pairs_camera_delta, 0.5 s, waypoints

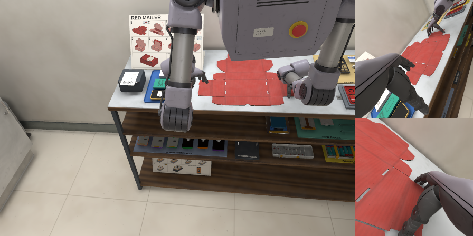R 560 -157 1466, 10 69 72, 20 -72 66, 96, tips 13 -25 118, 27 115 119, 5 121 119, -17 114 117, -40 103 103. L 89 -136 1312, 16 63 76, -66 64 -40, 96, tips 15 12 123, 26 -105 124, 5 -106 125, -16 -106 122, -40 -102 103. Base. Camera 987, -9 -70 -71

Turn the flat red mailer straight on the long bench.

R: position x=-1 y=+10 z=+1 rotation rx=-0.9 ry=+0.1 rz=+0.6 thumb thumb_x=+2 thumb_y=-8 thumb_z=-8 index index_x=+1 index_y=+8 index_z=-7 middle middle_x=+0 middle_y=+8 middle_z=-7 ring ring_x=-1 ring_y=+10 ring_z=-7 little little_x=-2 little_y=+9 little_z=-7 | L: position x=-1 y=+1 z=-1 rotation rx=-0.1 ry=+0.0 rz=+0.0 | base forward=+0 left=+0 turn_left=+0.0
